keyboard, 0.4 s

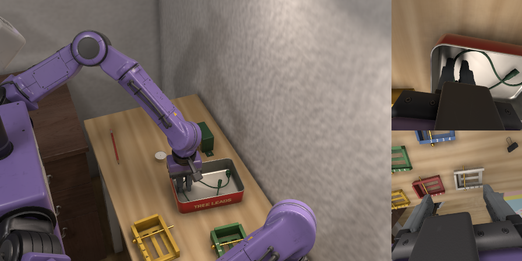R 160 798 426, 0 100 0, 39 0 -92, 94. L -15 1046 904, 0 100 0, 97 0 24, 15. Camera 1069, 1 67 74, 100 -2 0

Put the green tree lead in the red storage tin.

L> d4 r47 w1
